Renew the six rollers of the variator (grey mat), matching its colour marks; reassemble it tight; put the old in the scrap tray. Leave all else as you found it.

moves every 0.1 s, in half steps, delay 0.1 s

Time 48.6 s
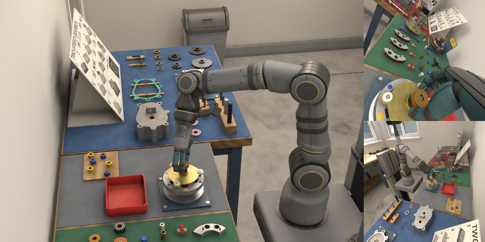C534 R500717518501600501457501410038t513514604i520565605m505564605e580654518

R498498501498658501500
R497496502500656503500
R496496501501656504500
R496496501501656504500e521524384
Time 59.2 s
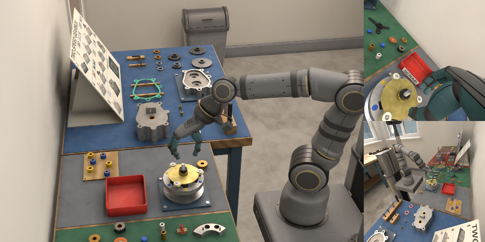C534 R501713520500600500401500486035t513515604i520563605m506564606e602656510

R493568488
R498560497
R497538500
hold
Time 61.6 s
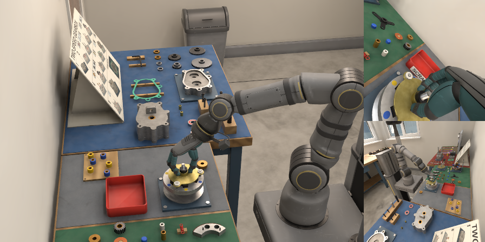C534 R500723518500600500401500486020t513523604i520556605m506556605e600655511

R498462501t501516495i499492498
R498428501
R498396501i499492498m500491497
R491400522
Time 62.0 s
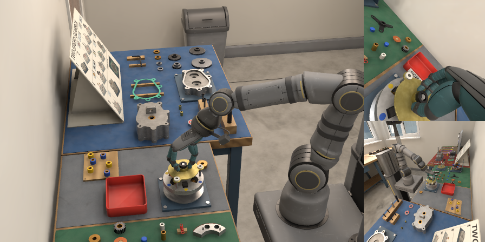C534 R500715518500600500401500486019t513524604i520555605m505555605e601656509

R479438556
R470490590
R464530609
R462552616
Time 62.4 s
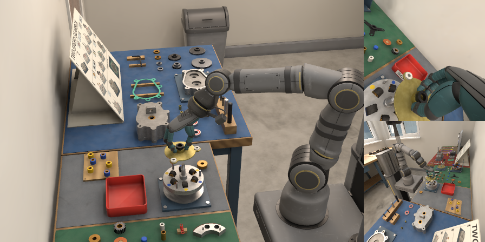C534 R497708526500600500401500485019t513524604i520555605m505555605e598655510

R460562617
R463572615
R466580608
R472592586
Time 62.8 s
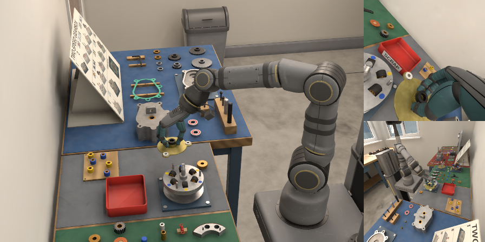C534 R491718544500600499401500485019t513524604i520555605m505555605e586653516

R482606556
R491604529
R498592511
R501566502
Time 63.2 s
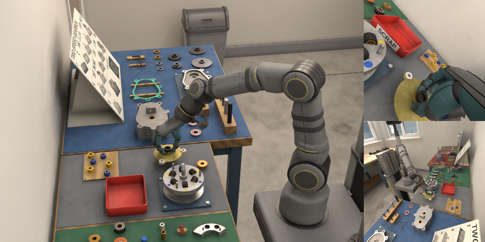C534 R488735553500600500401500485019t513524604i520555605m505555605e573655522

hold
Rt500515496
hold
R500502500
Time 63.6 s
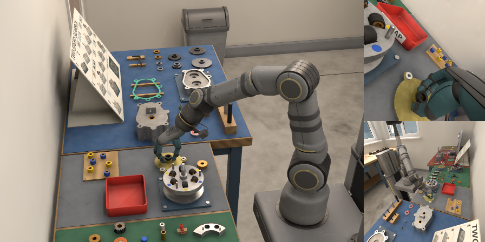C534 R488740553500600500401500486019t513523604i520555605m505555605e571655522

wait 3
Rt500508498i499496499m500496498
Rt500499500i500499500m500499500
Ri500501500m500501500
Rt500499500i500502500m500502500
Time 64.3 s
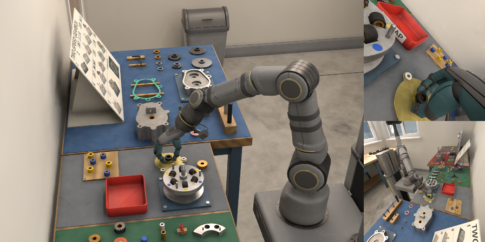C534 R489740553500600500401500486023t512521605i520556605m505557606e571655522

Rt500499500i500503500m500503500
Rt500498500i500503500m500503500
Rt500492500i500508500m500508500
Rt500487500i500513500m500512500
Rt500488500i500512500m500512500
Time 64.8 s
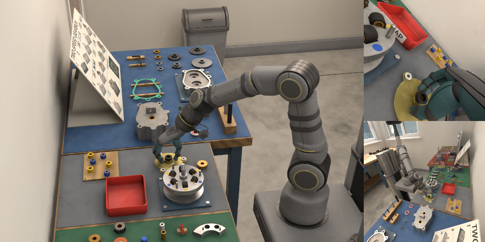C534 R489740553500600500401500486033t512517605i520562605m505562606e571655522

hold
hold
hold
hold
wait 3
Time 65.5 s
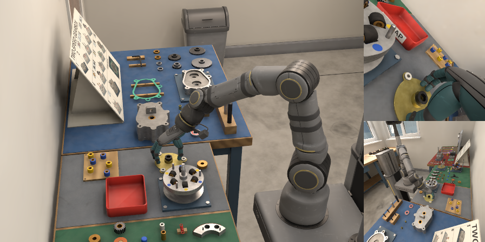C534 R489740553500600500401500486053t512507605i520572605m505572606e571655522

R497486500
R497462500
R498438501
R500426500
R500436500
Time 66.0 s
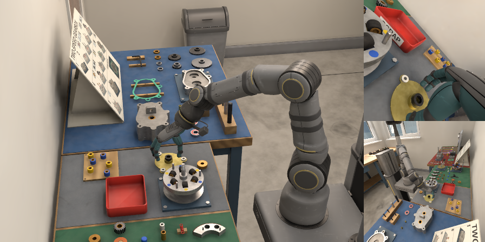C534 R488736553500600500401500486053t512507605i520572605m505572606e573655522

R500458500
hold
hold
hold
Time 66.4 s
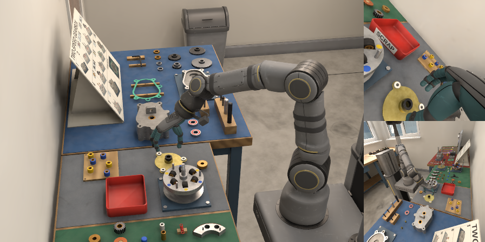C534 R488728553500600500401500485053t512507605i520572605m505572606e576654520

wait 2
Rt500499500i499501500m500499499
Rt501496500i498505501m500490497
Rt500490500i495511500m499475484
Rt500485499i494514499m500469469
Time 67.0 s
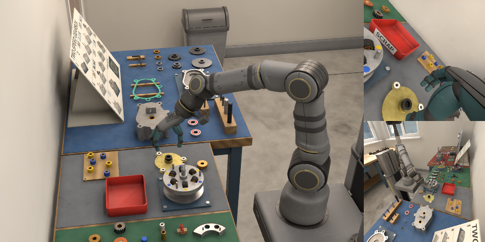C534 R488728553500600500401500486053t513505605i519575606m505566603e576654520

Rt500487499i495511498m500477466
Rt500492498m501489476
hold
Rm501498494
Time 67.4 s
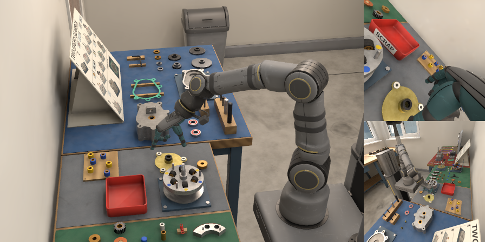C534 R488728553500600500401500486060t513491603i513589604m505537567e576654520

Rm500500496
hold
hold
hold
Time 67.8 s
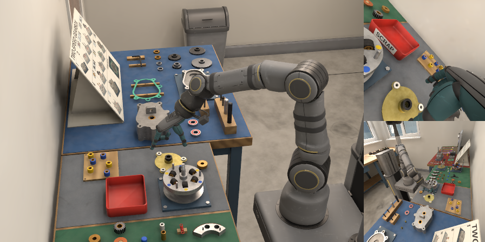C534 R488728553500600500401500486061t512490603i513589604m505537563e576654520

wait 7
R502494476500480500500t500511501i499495501
R504488452500462500500t500517501i499489501
R506482428500444500500t500516501i499489501
R509480418500438500500t500514500i500488500
R508480414500434500500t500513500i500488500
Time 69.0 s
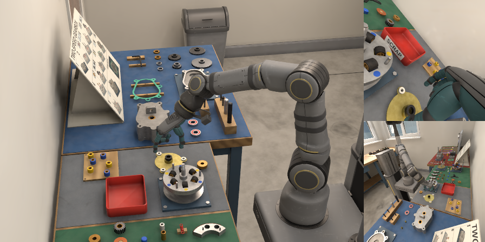C534 R489727547500600500404500471041t512504604i512578605m505537563e577654520

R508482414500432500500t500512500i500489500
R510482416500432500500t500510500i500488500
R510482416499434498500t500505500i500491500
R510482420499438498500t501501500i501495500m500500499
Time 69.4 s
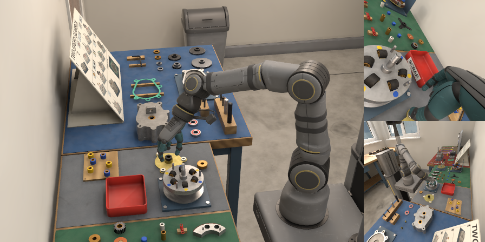C534 R491723533500600501423500436019t512519604i512563605m505537562e577654519

R509484428499444498500t500498500i500498500m501500500
R506488451500460500500t500503500i500496500
Rt500504499i500494499
R500496490498490501500t500501500i500498500
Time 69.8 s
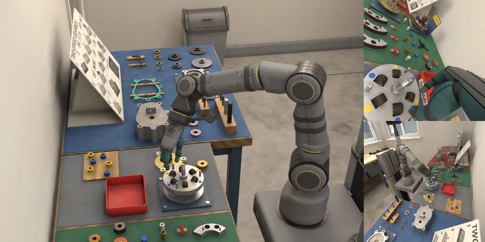C534 R492721522500600501444501417015t513520604i513558605m506537562e575654519

Rt500501500i500498500m499500500
Rt501506499i501493498m499500499
R500500500t500499500i500499500m499500500
R500502500t500500501i500502500
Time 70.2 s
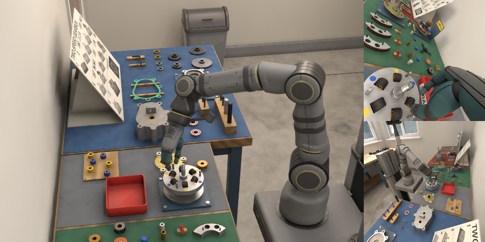C534 R492721521500600500446500416008t513524604i513553604m505537562e575654519

R499514498i499504501m500500501
R499526498500500497500
R499534498
R499534498
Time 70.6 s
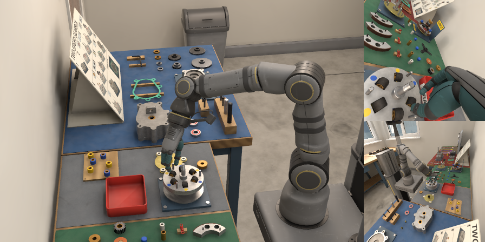C534 R493723521500600500446500416012t513522605i513556605m505537563e574655519

R500524500500500500500
R500514500
hold
hold
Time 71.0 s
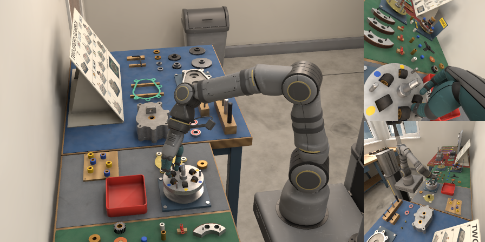C534 R493727521501600500446500416012t513522605i513556605m505537563e573655519

hold
Rt500505500i500497500
Rt500507500i500495500
Rt500507500
Rt500506499i501495500
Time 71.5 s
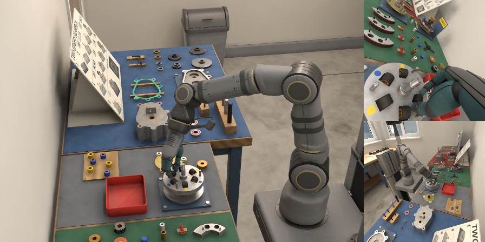C534 R493727521500600500446500416006t513527605i513553605m505537563e573655519

Rt500502499i500498500
Rt501505498i501495498m500500499
Rt501509497i501491497m500500497
Rt501512496i502489496
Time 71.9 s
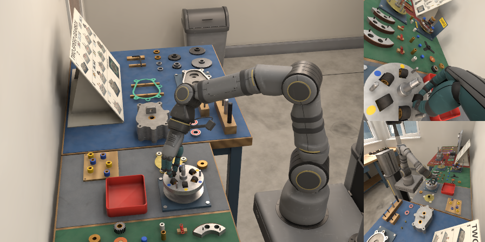C534 R493727521500600500446500416003t513528605i513551605m505537562e573655519

Rm500500497
Rm500500497
hold
Rm500500497
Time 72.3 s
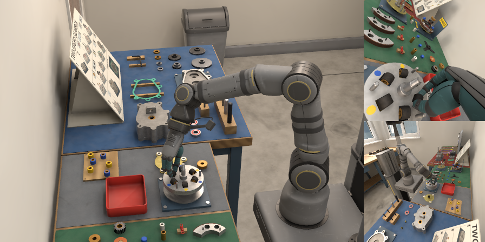C534 R493727521500600500446500416002t513529604i514551605m505537558e573655519

R497494500
R487476500500506500500
R472460496500514500500m500500498
R434472492500536500500
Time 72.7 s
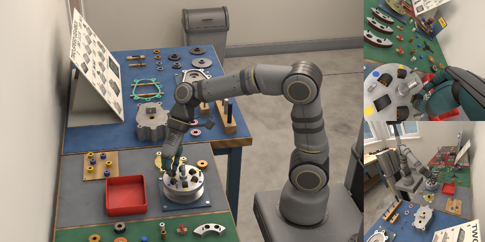C534 R491724521500600500444500417002t513529604i514551605m505537556e573655519

R394498489500558500500
R365526486500574500500m500501498
R354542484500580500500
R366554485500572503500
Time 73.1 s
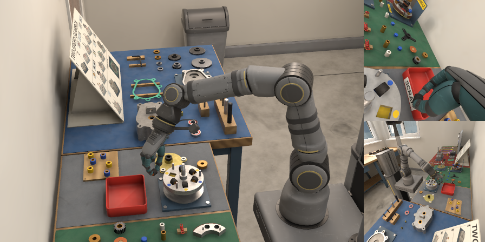C534 R474725519502600500420501440003t513529604i514551605m505538553e565657519

R390564487500560503500
R426568491500542503500
R456564495
R482546499
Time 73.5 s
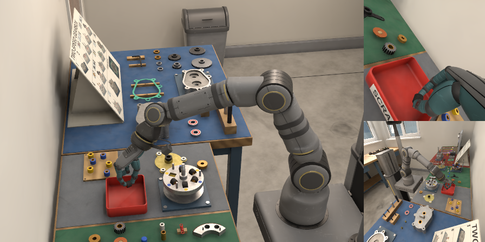C534 R460735517501600499407501463003t513529604i514551605m505538553e555661518

R493526500501504502500
hold
hold
hold
